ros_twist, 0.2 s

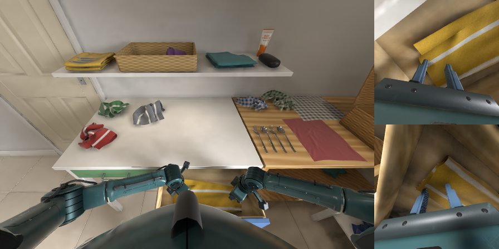R 348 -223 738, 10 9 -99, -71 70 0, 41. L 358 33 739, 10 -9 -99, -70 -72 0, 41. Base. Head 0 43. Camera 112 0 1404, 73 0 -68, 0 -100 0

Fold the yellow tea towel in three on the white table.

right_twist: {linear: {x: -0.001, y: 0.006, z: -0.020}, angular: {x: 0.00, y: 0.00, z: 0.00}}
right_gripper: {position: 0.041}
left_twist: {linear: {x: 0.000, y: 0.001, z: -0.019}, angular: {x: 0.00, y: 0.00, z: 0.00}}
left_gripper: {position: 0.041}
cmd_vel: {linear: {x: 0.000, y: 0.000}, angular: {z: 0.00}}
head: {pan: 0.00, tilt: 0.00}
